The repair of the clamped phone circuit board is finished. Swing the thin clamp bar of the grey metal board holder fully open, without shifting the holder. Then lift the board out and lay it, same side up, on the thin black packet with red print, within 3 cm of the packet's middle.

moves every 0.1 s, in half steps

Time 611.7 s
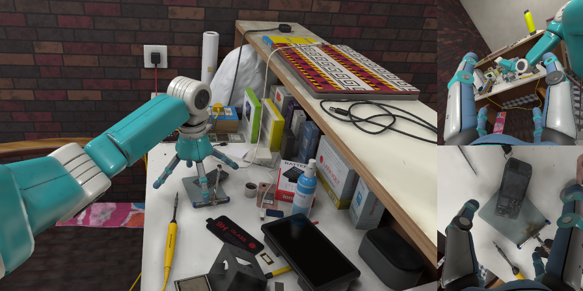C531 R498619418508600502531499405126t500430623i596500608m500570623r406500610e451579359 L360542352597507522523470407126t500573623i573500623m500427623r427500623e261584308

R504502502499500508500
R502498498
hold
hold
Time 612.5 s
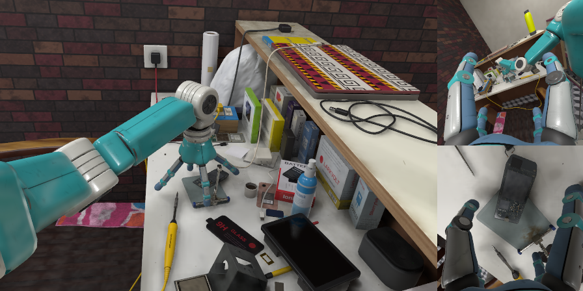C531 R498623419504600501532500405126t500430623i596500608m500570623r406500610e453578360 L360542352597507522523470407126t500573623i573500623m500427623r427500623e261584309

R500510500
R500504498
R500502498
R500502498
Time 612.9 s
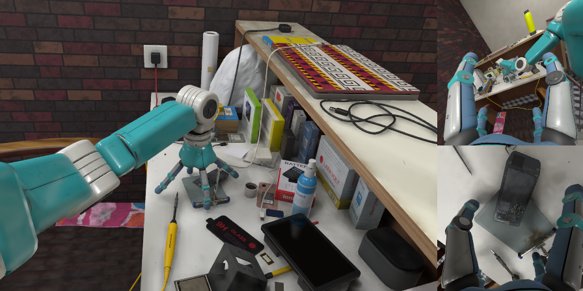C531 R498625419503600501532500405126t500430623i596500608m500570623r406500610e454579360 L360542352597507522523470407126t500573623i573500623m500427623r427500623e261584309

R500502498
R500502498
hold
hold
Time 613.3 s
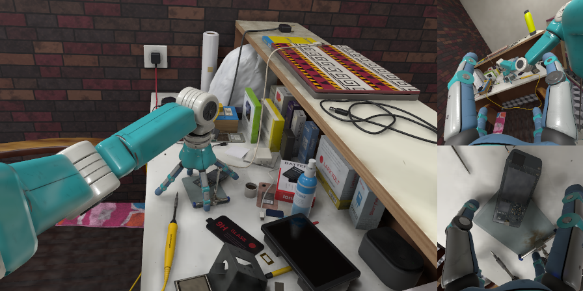C531 R498626419503600501532500405126t500430623i596500608m500570623r406500610e454579360 L360542352597507522523470407126t500573623i573500623m500427623r427500623e261584309

hold
Rt500509500m500491500r498500498
Rt500508501m500497501
Rt500506501i498500502m500491502r499500499
Rt500497500i501500500m500496500r498500498
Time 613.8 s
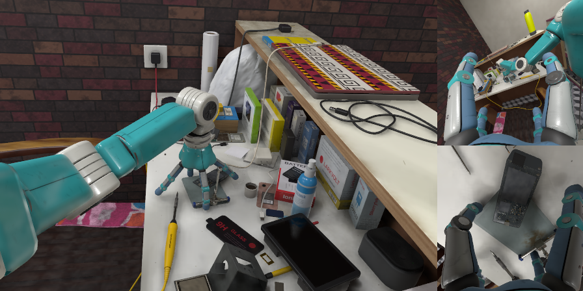C531 R498626419503600501532500405115t500436624i596500609m500564624r406500611e454579360 L360542352597507522523470407126t500573623i573500623m500427623r427500623e261584309

Rm500497499
Rt500499500m500503499
Rt500506501i499500501m500495501r498500498
Rt500511501i497500502m500489502r501500500
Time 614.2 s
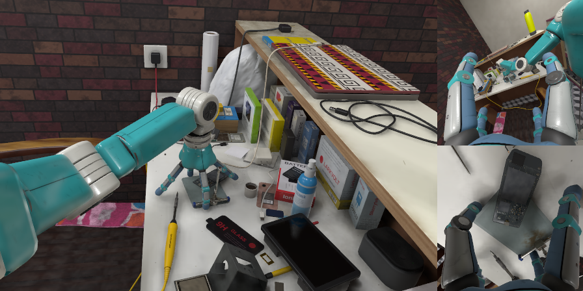C531 R498626419503600501532500405113t500435624i595500609m500562624r407500611e454579360 L360542352597507522523470407126t500573623i573500623m500427623r427500623e261584309

Rt500510501i495500504m500487502r503500502
Rt500507501m500492501
Ri495500504m500492501
R500500500t500506501i495500504m500490501r499500499
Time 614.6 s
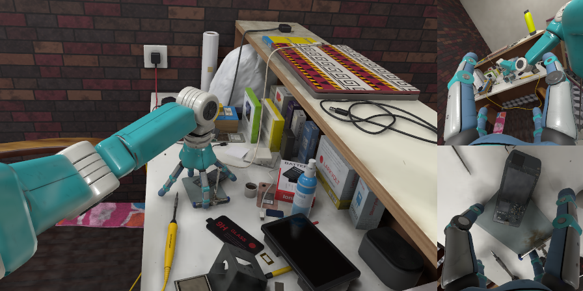C531 R498625419503600502532501405108t500438624i590500614m500560624r413500616e453579360 L360542352597507522523470407126t500573623i573500623m500427623r427500623e261584309

Rt500508501i495500504m500488501
Rt500509501i496500503m500486501r499500499
Rt500510501m500484501r499500499
R500500500498500500500t500510500i499500500m500483500r499500500
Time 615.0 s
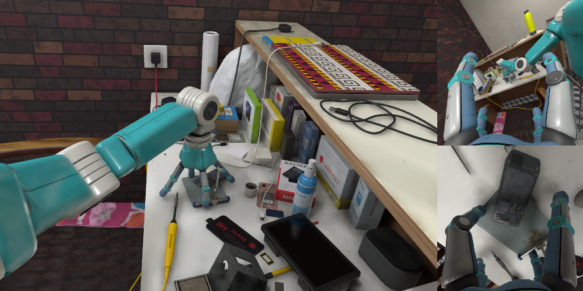C531 R498625419503600502532501405103t500442624i586500617m500559624r416500618e454579360 L360542351597507522523471407126t500573623i573500623m500427623r427500623e261584309

Rt500509500i499500501m500483500r499500499
Rt500509500i498500501r499500499
R498500500498502500500i496500502r501500500
R498500502498504500500i497500501r504500502
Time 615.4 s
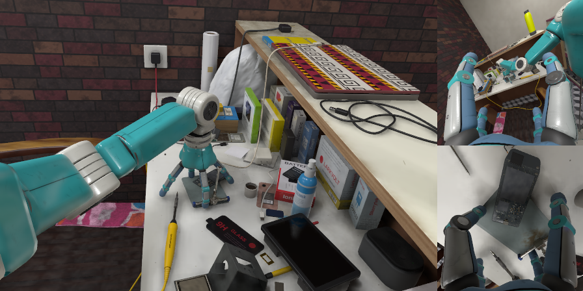C531 R498626419503600501531500405102t500442624i582500619m500558624r416500618e454579360 L360542351597507522523470407126t500573623i573500623m500427623r427500623e261584309

R496500501498508500500t500511500i497500502m500482500r505500503
R496500503500510500500i496500502r505500503
R496498503500512500500
R496498503498512498500t500510500i498500501m500485500
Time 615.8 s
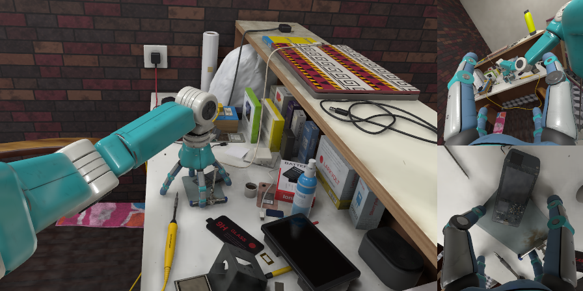C531 R497626419503600501524501403103t500442623i578500621m500558624r421500621e453578360 L360542352597507522523470407126t500573623i573500623m500427623r427500623e261584309

R496498503498512498500t500509501i498500501m500486501
R496498501498512500500t500512501i498500501m500483500
R496498501498512500500m500482500r501500500
R496500501498512500500
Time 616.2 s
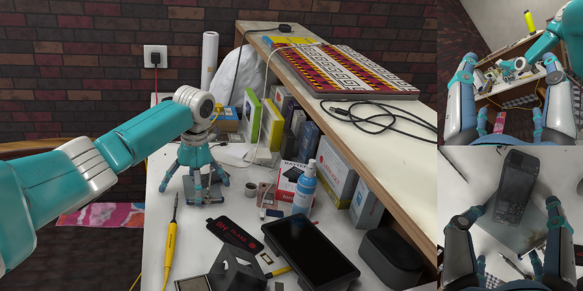C531 R496625420504600501515500401103t500441623i577500622m500558623r422500621e453577360 L360542352597507522523470407126t500573623i573500623m500427623r427500623e261584309

R496500501500510500500r501500500
R498500500500506500500i499500500r502500501
R500500500498504500500
hold
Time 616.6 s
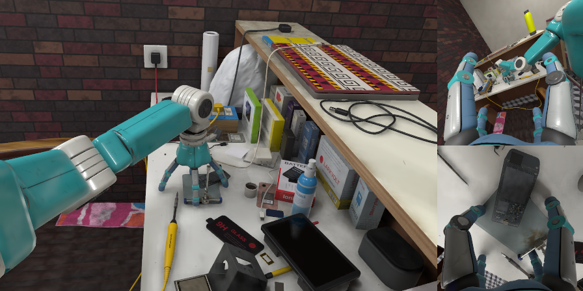C531 R496626421504600501511501401103t500441623i576500622m500558623r424500622e452577361 L360542351597507522523470407126t500573623i573500623m500427623r427500623e261584309

hold
R500498496
R502498496
R503498494498502500500
hold
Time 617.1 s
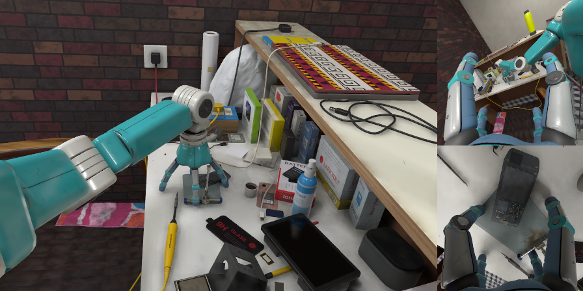C531 R496625420504600501510500401103t500441623i576500622m500557623r424500622e452577361 L360542352597507522523470407126t500573623i573500623m500427623r427500623e261584309

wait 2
Rt500510501m500488501
Rt500503500m500496500
Rt500499500m500501500
Rt500498500m500502500
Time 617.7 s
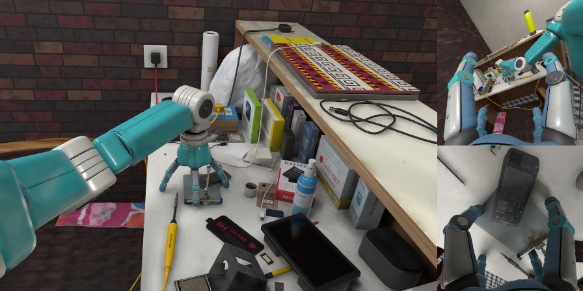C531 R496626420504600501510500400104t500440623i576500622m500558623r424500622e452577360 L360542352597507522523470407126t500573623i573500623m500427623r427500623e261584309

Rt500496500m500503500
Rt500495501m500504500
Rt500491500i510500495m500509500r490500495
Rt500489500i514500492r486500492
Rt500489499i515500490m500506500r486500491
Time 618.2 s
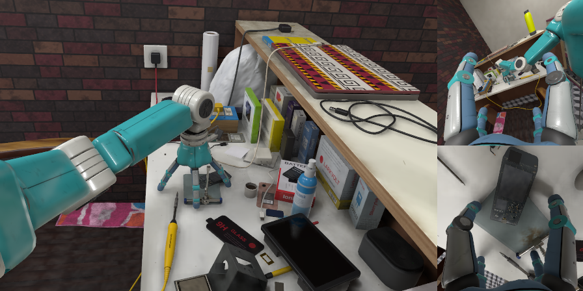C531 R496625420504600500510500400122t500431624i583500618m500566623r417500618e452577361 L360542352597507522523470407126t500573623i573500623m500427623r427500623e261584309

Rt500494499i511500492r490500492
Rt500502500i508500494r493500494
R500494498t500506500r494500495
R500492498i503500497
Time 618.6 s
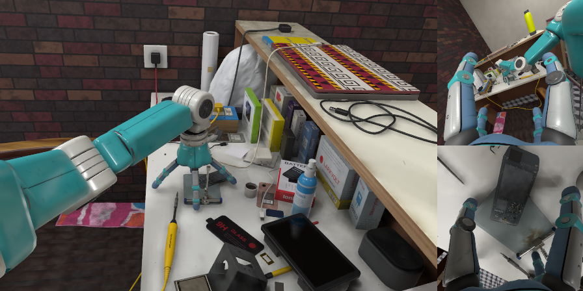C531 R496626420504600500510500400126t500428624i594500610m500569623r407500611e452577361 L360542352597507522523470407126t500573623i573500623m500427623r427500623e261584309

R500490498
R500488500i501500499
R500484500
R500480498
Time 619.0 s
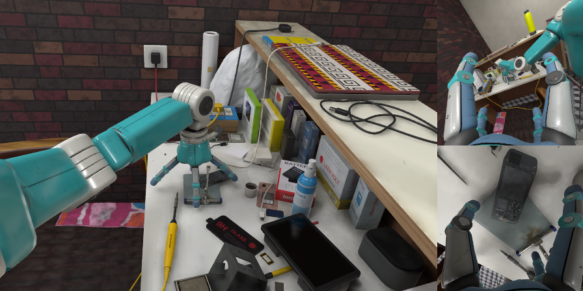C531 R496624420504600500510500400124t500431623i596500608m500569623r404500609e452576361 L360542352597507522523470407126t500573623i573500623m500427623r427500623e261584309

R500478498
R500480500
R500486498
R500494498
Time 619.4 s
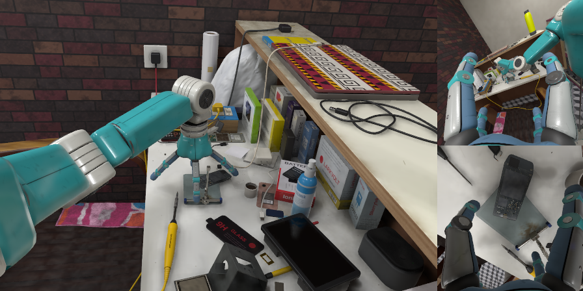C531 R496620420504600500510500400124t500431623i596500608m500569623r404500609e452575362 L360542352597507522523470407126t500573623i573500623m500427623r427500623e261584309

hold
hold
R501496508t500504500m500496500
R498496518t500512500m500489500
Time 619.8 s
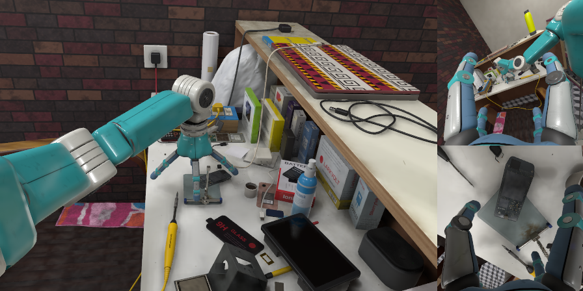C531 R496620421504600500510500401119t500433623i596500608m500566624r404500609e452575362 L360542352597507522523470407126t500573623i573500623m500427623r427500623e261584309

R497496522t500512500m500489500
R500496520t500509500m500490500
R499496522t500506500m500490500
R500498520t500504500m500489500
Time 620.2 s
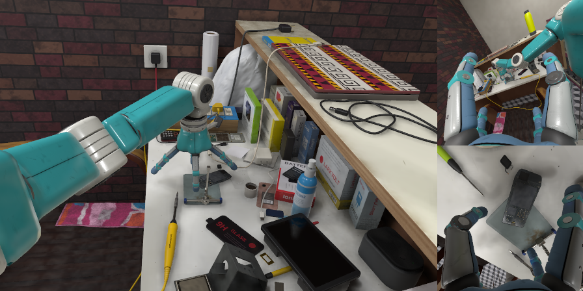C531 R495620426504600500510499401094t500445623i596500608m500553624r404500609e456570364 L360542352597507522523470407126t500573623i573500623m500427623r427500623e261584309

R502498512502494500500t500505500m500489500
R507498505502486498500t500506500m500489498
R510498501500484498500t500508500m500489494
R512498501500484498500t500508500m500488491
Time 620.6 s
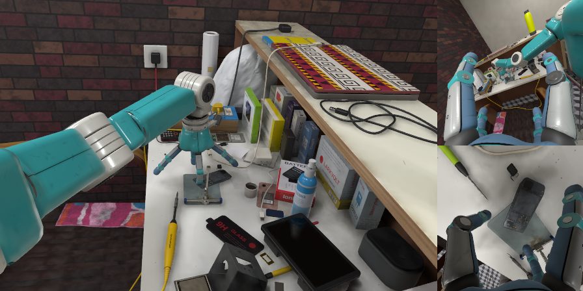C531 R497620428505600501519500402073t500453623i596500608m500539620r404500609e459569364 L360542352597507522523470407126t500573623i573500623m500427623r427500623e261584309

R512498501500484498500t500508498m500495495
R512498499500484500500t500507496m500496495
R512498501500484500500t500509492m500497496
R512498501502484498500t500508492
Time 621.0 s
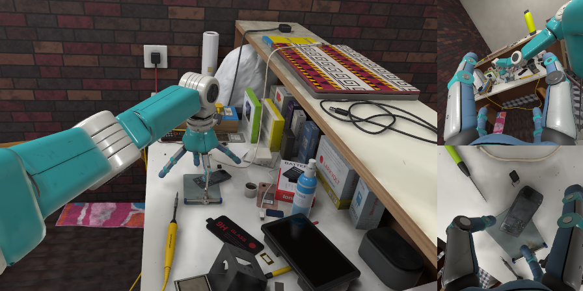C531 R500620429505600502531500405056t500463618i596500608m500533613r404500609e461568364 L360542352597507522523470407126t500573623i573500623m500427623r427500623e261584309

R510498501502484498500t500505495
R510498501500482498500t500502497
R512498501500482498500t500501499
R512498501500484498500t500502499m500498499
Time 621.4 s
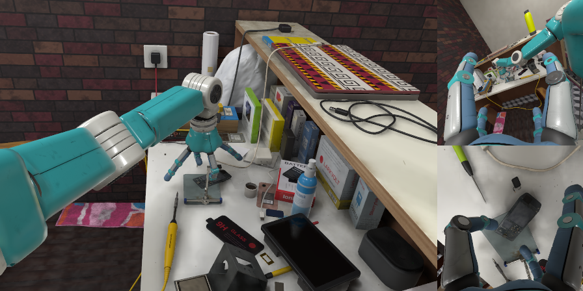C531 R502621429507600503543500410051t500467614i596500608m500532612r404500609e463568364 L360542352597507522523470407126t500573623i573500623m500427623r427500623e261584309

R510498499500484498500t500505500i498500502m500490496r502500502
R512498501500484498500t500501499i501500500m500501500r499500499
R512498501500484500500m500502501
R510498501502486500500r499500499
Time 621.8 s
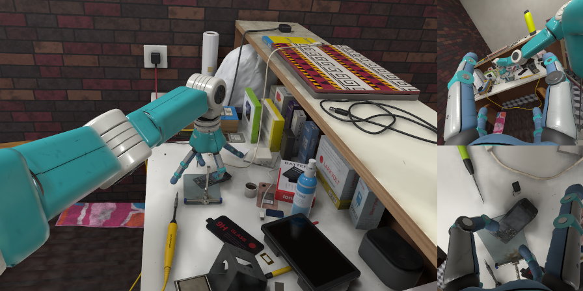C531 R504621430507600504554500416048t500469613i596500609m500530612r404500609e466567364 L360542352597507522523470407126t500573623i573500623m500427623r427500623e261584309

R506498499502492500500
R502498498500496500500
hold
hold
hold
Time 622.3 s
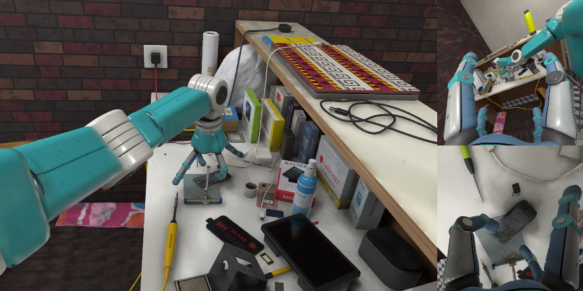C531 R505621430507600505556500417049t500468612i595500610m500531612r404500608e466567364 L360542352597507522523470407126t500573623i573500623m500427623r427500623e261584309

R498502498t500502499i501500499m500498499
R498506498500500502500t500506497i499500500m500492497r503500503
R498508498t500503499i501500499m500497499r500500501
R498508498500500502500t500500499i503500498m500501500
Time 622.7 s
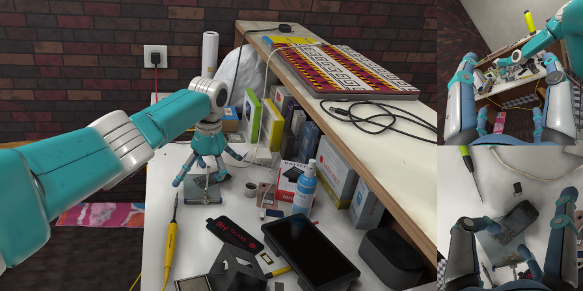C531 R505623430506600504556500417041t500472611i593500611m500527611r405500609e467567364 L360542352597507522523470407126t500573623i573500623m500427623r427500623e261584309

R498510498500500502500t500498501i503500497m500503501r499500499
R500508498500500502500
R498508498500500504500
R498506498r498500498
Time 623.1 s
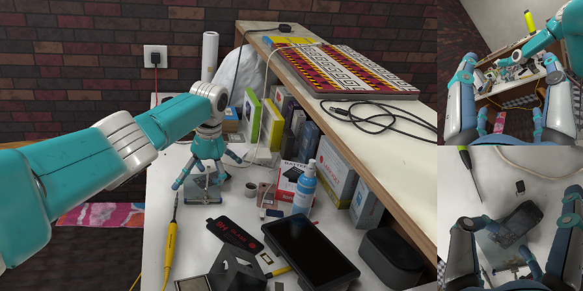C531 R504625430504600504556501417045t500470611i596500609m500529611r405500610e468567363 L360542352597507522523470407126t500573623i573500623m500427623r427500623e261584309

R500502500
R500500500
hold
hold
R500498498502500502500
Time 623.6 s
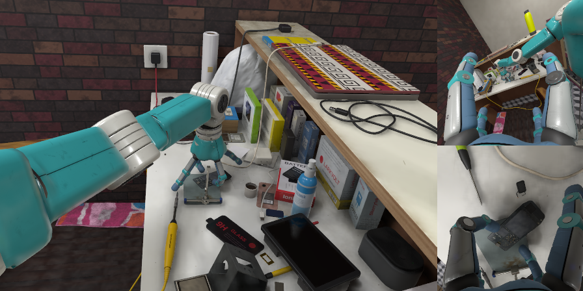C531 R504626430504600504556501417045t500470611i596500608m500529611r405500610e469567363 L360542352597507522523470407126t500573623i573500623m500427623r427500623e261584309

R500502498501502504500
R500504500501502504500
R500498500
hold
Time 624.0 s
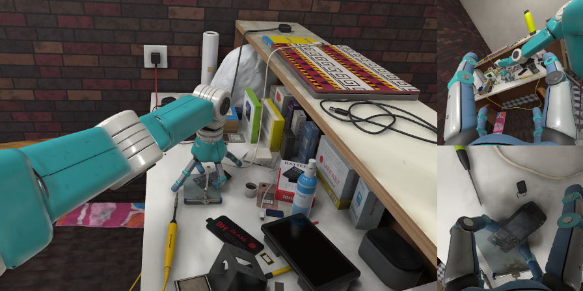C531 R504627430501600505555503417045t500470611i596500608m500529611r405500610e470567363 L360542352597507522523470407126t500573623i573500623m500427623r427500623e261584309

hold
R500498498
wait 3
R500498498
hold
R500500498
hold
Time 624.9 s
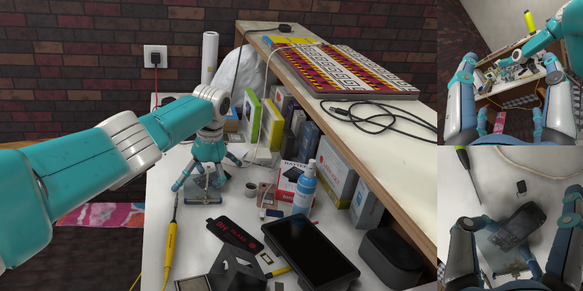C531 R504627430501600505555503417045t500470611i596500608m500529611r405500610e470567363 L360542352597507522523470407126t500573623i573500623m500427623r427500623e261584309

hold
R500498500
hold
R500498498
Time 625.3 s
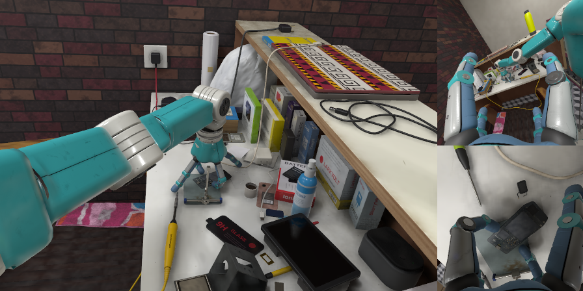C531 R504627430501600505555503417045t500470611i596500608m500529611r405500610e470567363 L360542352597507522523470407126t500573623i573500623m500427623r427500623e261584309

R500500498
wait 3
R500498498
R500500498
hold
hold
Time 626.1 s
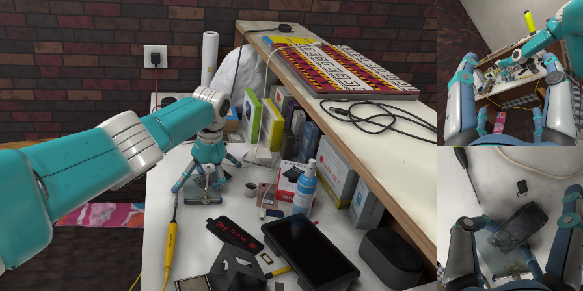C531 R504628430502600505555503417045t500470611i596500608m500529611r405500610e470567363 L360542352597507522523470407126t500573623i573500623m500427623r427500623e261584309

Rt500503499m500496500
Rt500503500
Rm500495501
Rt500506500m500496500
Rt500501500m500500501
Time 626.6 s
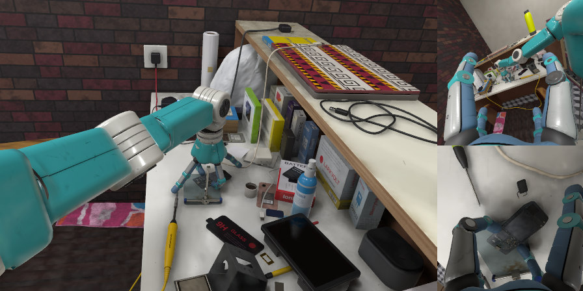C531 R504628430501600505555503417039t500473612i596500608m500526611r405500610e470567363 L360542352597507522523470407126t500573623i573500623m500427623r427500623e261584309

Rt500503498i499500501m500497498r499500499
Rt500504497i496500503m500494497r502500502
Ri495500504r505500504
Ri495500504r505500504
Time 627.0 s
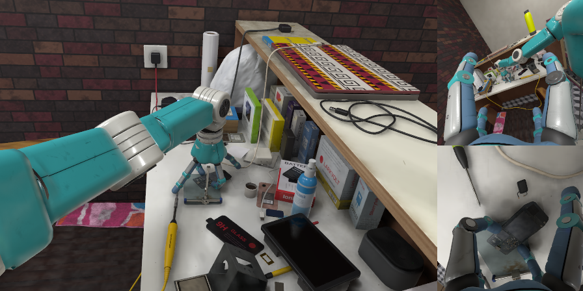C531 R504628430501600505555503417039t500473611i593500611m500526611r408500613e470567363 L360542352597507522523470407126t500573623i573500623m500427623r427500623e261584309

Ri495500504r505500504
Ri495500504r505500503
Ri494500504
Ri494500504
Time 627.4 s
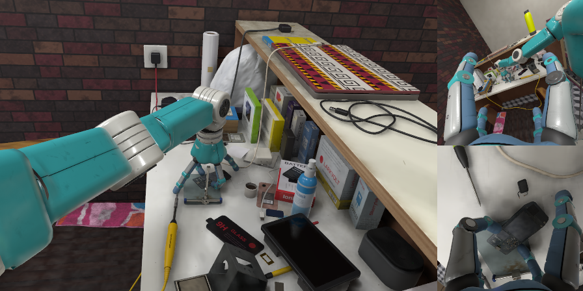C531 R504628430501600505555503417039t500473611i587500616m500526611r411500614e470567363 L360542352597507522523470407126t500573623i573500623m500427623r427500623e261584309

Ri494500504r506500504
hold
Ri495500503
hold
R500496498500500500500
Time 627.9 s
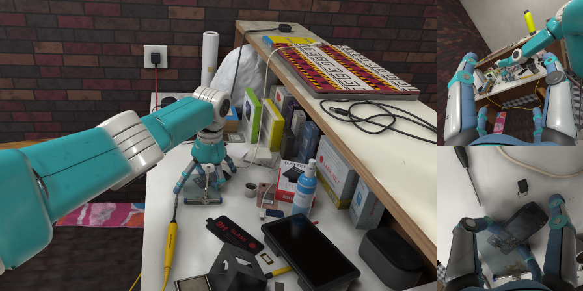C531 R504628430501600505555503417039t500473611i581500619m500526611r412500615e470567363 L360542352597507522523470407126t500573623i573500623m500427623r427500623e261584309

R500494500
R502490500r506500504
R502484500502500498500
R500480500
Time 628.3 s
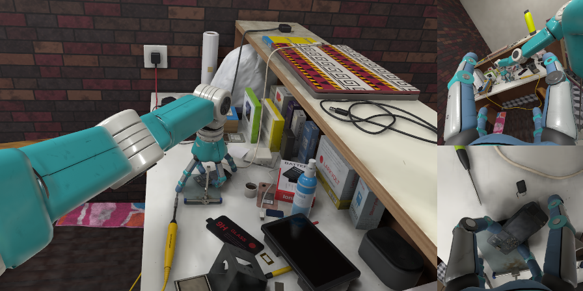C531 R504626430501600505555503417039t500473611i580500620m500526611r417500618e470567363 L360542352597507522523470407126t500573623i573500623m500427623r427500623e261584309

R498478498
R500478498
R500480498
R500480500
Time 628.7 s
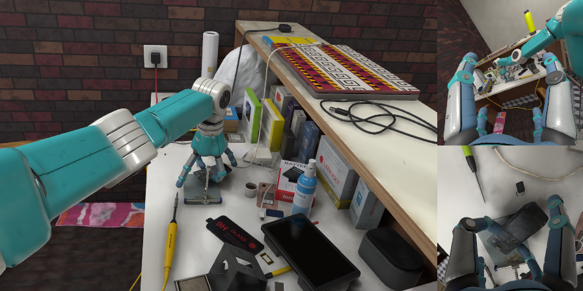C531 R504622430501600505555504417039t500473611i580500620m500526611r418500619e468566364 L360542352597507522523470407126t500573623i573500623m500427623r427500623e261584309

R500486500
R500492498
hold
hold
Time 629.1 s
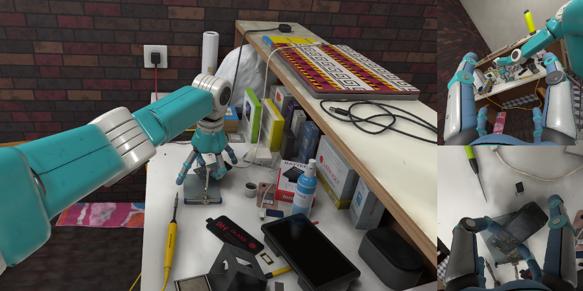C531 R504621430501600505556503417039t500473611i580500620m500526611r418500619e467566364 L360542352597507522523470407126t500573623i573500623m500427623r427500623e261584309

hold
hold
Re508506497
hold
R496496498500504500500
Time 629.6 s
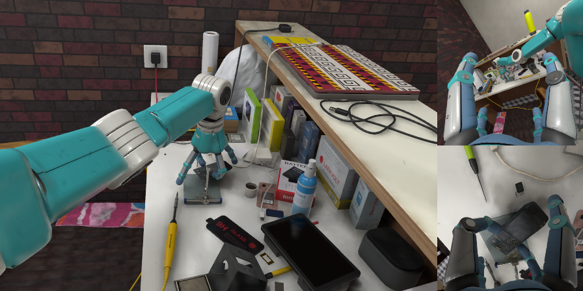C531 R504621430501600505555503417039t500473611i580500620m500526611r418500619e468567364 L360542352597507522523470407126t500573623i573500623m500427623r427500623e261584309

R488494497500508500500e490512499
R478490495500514500500e478518497
R470486494500520500500
R465484492500526500500
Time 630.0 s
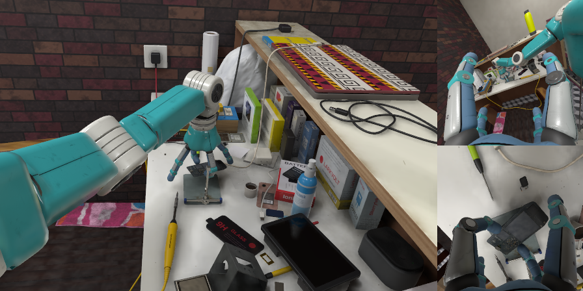C531 R499619429502600505544503410039t500473611i580500620m500526611r418500619e464570363 L360542352597507522523470407126t500573623i573500623m500427623r427500623e261584309

R459482489500530500500
R459484487500532500500
R461484487500534500500
R465488488500534500500
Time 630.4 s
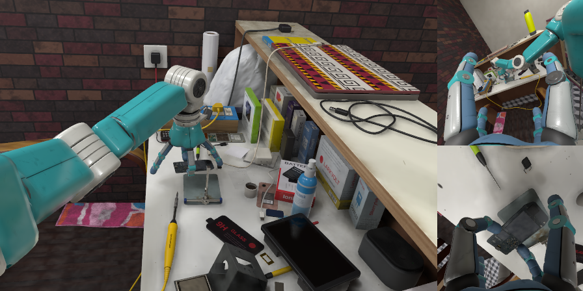C531 R490616427503600504521503402039t500473611i580500620m500526611r418500619e454573363 L360542352597507522523470407126t500573623i573500623m500427623r427500623e261584309

R469490488500534500500
R471492486500534500500
R474492485500532500500
R476492483500532498500
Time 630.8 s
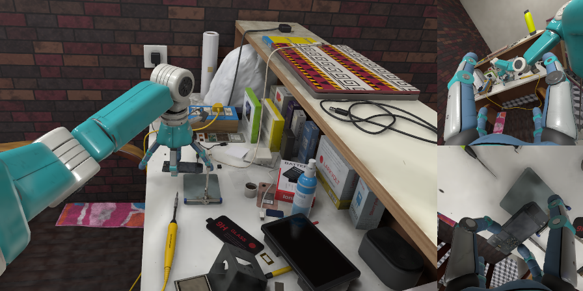C531 R484615424504600503496503400039t500473611i580500620m500526611r418500619e446575361 L360542352597507522523470407126t500573623i573500623m500427623r427500623e261584309

R476494481500534498500
R478494479500534500500
R483494478500534500500
R485494476500534500500
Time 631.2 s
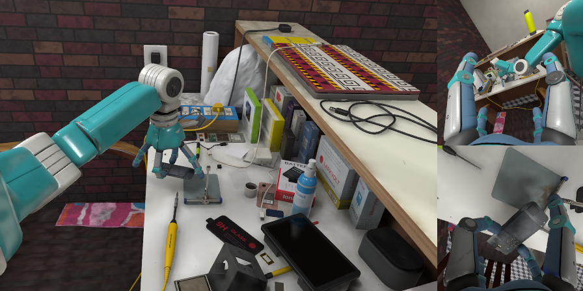C531 R480615419505600502470503405039t500473611i580500620m500526611r418500619e439576359 L360542352597507522523470407126t500573623i573500623m500427623r427500623e261584309

R485494472500534500500e465502492
R487494462500534500500e459500489
R490494452500536500500e454500484
R495492443500536500500
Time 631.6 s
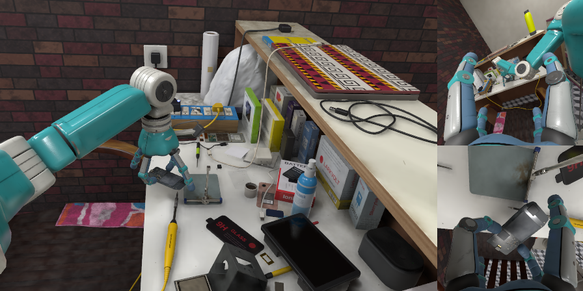C531 R478614410505600501446503416039t500473611i580500620m500526611r418500619e430577357 L360542352597507522523471407126t500573623i573500623m500427623r427500623e261584309

R498494437500534500500
R504496438500528500500e485534474
R511498441500522500500e501544474
R525500443500516500500
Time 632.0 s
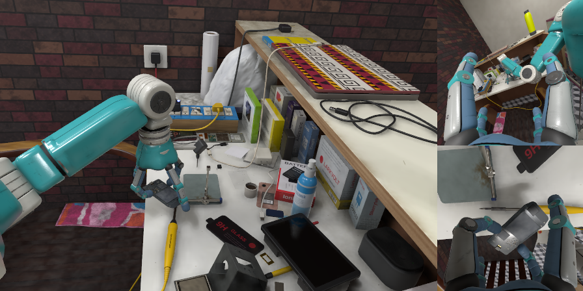C531 R479614397505600500430504429039t500473611i580500620m500526611r418500619e426583351 L360542352597507522523470407126t500573623i573500623m500427623r427500623e261584309

R537500446500512500500e503508494
R544500453498510500500e501490506
R549502464498508500500e508486513
R554504474e516484518
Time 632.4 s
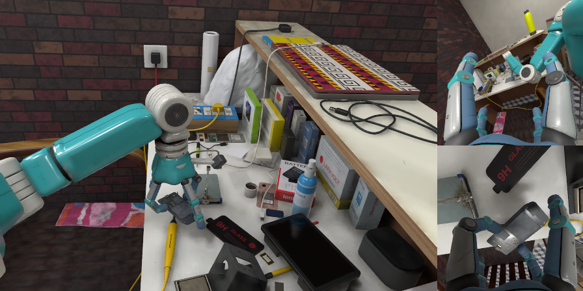C531 R489615388505600499425503434039t500473611i580500620m500526611r418500619e427583352 L360542352597507522523470407126t500573623i573500623m500427623r427500623e261584309

R559506481500502500500e521476523
R560510485500502500500e527472528
R562514490e533470528
R562516491e540482521
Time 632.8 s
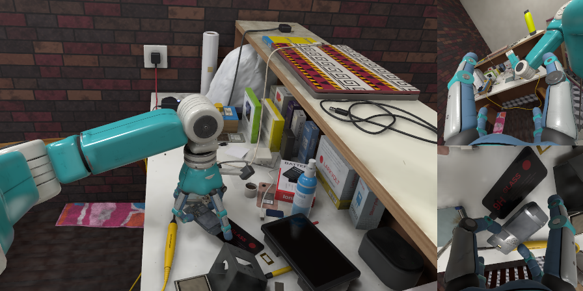C531 R502618386505600499425503434039t500473611i580500620m500526611r418500619e433577358 L360542352597507522523470407126t500573623i573500623m500427623r427500623e261584309

R561516493e547496514
R555520493
R545520495
R535516496
